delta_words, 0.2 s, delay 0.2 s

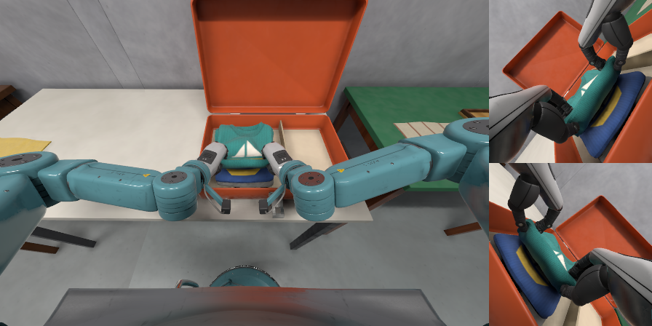R 74 403 286, -1 92 40, -28 -38 88, 5, tips 17 40 122, 20 60 125, 4 60 125. L -72 402 285, 1 92 39, -28 38 -88, 4, tips 15 -40 122, 21 -59 124, 4 -60 124. Base. Head 0 54. Camera 491, 0 81 58, 100 0 0

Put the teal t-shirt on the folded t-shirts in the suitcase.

R down 2 near 4 tipaway 0 close 5t500511496i500489496m500496499 L down 3 near 4 tipaway 0 close 4t502490496i500508498m500503499 B500500500 E499500
